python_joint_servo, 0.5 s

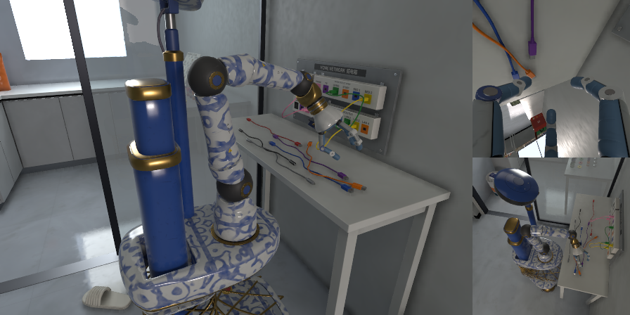R joints -19 -22 -10 126 -43 57 58, 411 -90 113, 47 -46 -76, 70 -33 63, 71, tips 0 -44 146, 37 22 146, -38 22 146. Torso joints 262. Base. Camera -255 -726 443, 37 84 -39, 91 -41 -1
arm.servo_j([-0.333, -0.377, -0.166, 2.193, -0.759, 0.992, 1.008])
arm.gripper.move(0.071)
arm.move_thumb(0.000, -0.044, 0.146)
arm.move_index(0.037, 0.022, 0.146)
arm.move_middle(-0.038, 0.022, 0.146)
torso.move(0.262)
base.move(0.000, 0.000, 0.000)

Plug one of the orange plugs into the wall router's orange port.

arm.servo_j([-0.070, -0.398, -0.203, 2.345, -0.879, 0.743, 1.696])
arm.gripper.move(0.072)
arm.move_index(0.038, 0.022, 0.146)
